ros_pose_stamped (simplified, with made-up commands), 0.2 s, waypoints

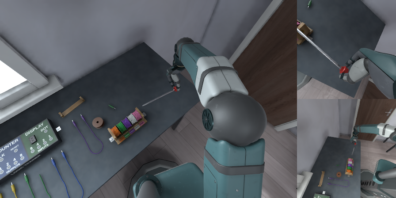R 216 545 122, 13 -59 -80, -17 78 -60, 11, tips 15 28 124, 16 63 126, 7 45 63. Base. Head 72 63. Camera -40 233 735, 14 43 -89, 95 -32 0
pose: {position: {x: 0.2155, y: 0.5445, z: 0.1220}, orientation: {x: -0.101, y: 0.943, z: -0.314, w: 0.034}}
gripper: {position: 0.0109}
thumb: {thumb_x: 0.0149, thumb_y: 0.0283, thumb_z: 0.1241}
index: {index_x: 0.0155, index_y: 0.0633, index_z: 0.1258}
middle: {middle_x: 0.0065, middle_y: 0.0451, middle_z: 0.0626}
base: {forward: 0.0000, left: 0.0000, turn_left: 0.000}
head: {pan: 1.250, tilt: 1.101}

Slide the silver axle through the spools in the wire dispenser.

pose: {position: {x: 0.2149, y: 0.5449, z: 0.1220}, orientation: {x: -0.101, y: 0.943, z: -0.315, w: 0.034}}
gripper: {position: 0.0000}
thumb: {thumb_x: 0.0184, thumb_y: 0.0632, thumb_z: 0.1091}
index: {index_x: 0.0223, index_y: 0.0276, index_z: 0.1083}
middle: {middle_x: 0.0065, middle_y: 0.0451, middle_z: 0.0625}
base: {forward: 0.0470, left: 0.0020, turn_left: 0.094}
head: {pan: 1.249, tilt: 1.101}
